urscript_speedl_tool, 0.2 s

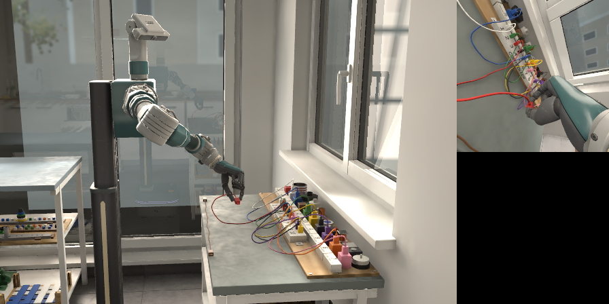R 31 495 1610, 16 89 -42, 97 -6 24, 4, tips 14 33 124, 15 61 125, 7 45 63, -10 43 56, -22 42 51. Base. Camera 1434, 0 20 98, 100 -1 0

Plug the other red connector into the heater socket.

speedl(in_tool([0.138, 0.068, -0.081, -0.01, 0.36, 0.07]), a=5)
rq_move(255)
set_thumb([0.000, 0.000, 0.000])
set_index([0.000, 0.000, 0.000])
set_middle([0.000, 0.000, 0.000])
set_ring([0.000, 0.000, 0.000])
set_little([0.000, 0.000, 0.000])
set_base([0.000, 0.000, 0.00])
